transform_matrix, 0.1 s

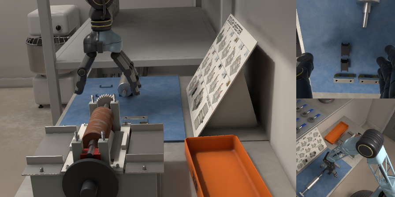R 608 125 92, 1 0 -100, 100 8 1, 145, tips 0 -86 178, 30 93 177, 0 82 180, -30 91 178. Camera 892 -1083 503, -12 93 -35, 99 12 -4
matrix: -0.079 0.997 0.006 0.608 0.997 0.079 0.003 0.125 0.003 0.006 -1.000 0.092; gripper: 0.145; thumb: 0.000 -0.086 0.178; index: 0.030 0.093 0.177; middle: 0.000 0.082 0.180; ring: -0.030 0.091 0.178

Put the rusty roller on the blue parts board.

gripper: 0.152; thumb: 0.000 -0.093 0.176; index: 0.030 0.091 0.178; middle: 0.000 0.091 0.178
